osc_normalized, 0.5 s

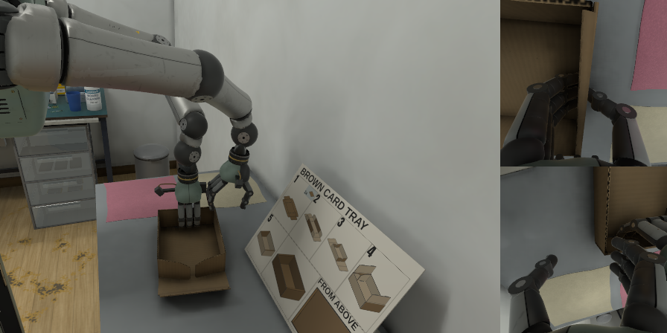R 549 48 78, -16 3 -99, -97 19 16, 84, tips 0 -51 145, 23 50 147, 0 51 147, -23 50 147. L 433 75 19, 1 -1 -100, 20 98 -1, 3, tips 0 9 141, 23 -13 144, 0 -12 144, -23 -12 145. Base. Camera 202 -793 670, 39 80 -45, 91 -41 8

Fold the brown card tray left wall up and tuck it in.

[-0.002, 0.001, -0.078, 0.000, 0.000, 0.000, -0.34, 0.000, 0.000, 0.000, 0.000, 0.000, 0.000, 0.000, 0.000, 0.000, 0.000, 0.000, 0.000, 0.000, 0.000, 0.000, 0.000, 0.000, 0.000, 1.00, 0.000, 0.000, 0.000, 0.000, 0.000, 0.000, 0.000, 0.000, 0.000, 0.000, 0.000, 0.000, 0.000, 0.000, 0.000]
